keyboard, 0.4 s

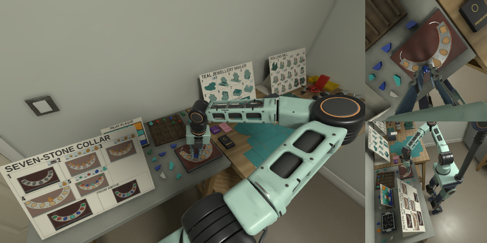R 63 639 448, 1 100 5, 100 -1 2, 17. Base. Head -29 43. Camera 1557, 0 68 73, 100 0 0

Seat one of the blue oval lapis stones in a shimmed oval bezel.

> f2 x1
